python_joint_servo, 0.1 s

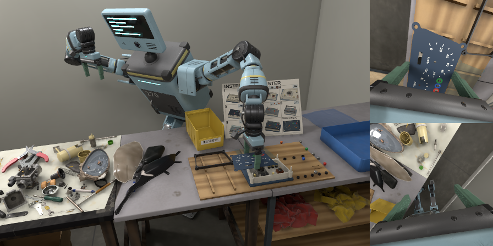R joints 149 40 -71 108 -57 115 -100, 393 -179 376, 0 0 -100, 0 -100 0, 110. L joints 32 124 -44 90 -47 54 -73, 323 681 109, 1 0 -100, -71 -71 0, 105. Torso joints 326. Base. Camera 1243 1065 792, -70 -55 -46, -59 81 -7
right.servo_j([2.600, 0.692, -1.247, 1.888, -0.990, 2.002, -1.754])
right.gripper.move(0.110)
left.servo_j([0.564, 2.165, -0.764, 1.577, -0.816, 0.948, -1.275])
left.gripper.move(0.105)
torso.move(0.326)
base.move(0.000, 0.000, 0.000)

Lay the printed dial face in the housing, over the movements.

left.servo_j([0.645, 2.146, -0.876, 1.511, -0.801, 0.974, -1.383])
left.gripper.move(0.095)
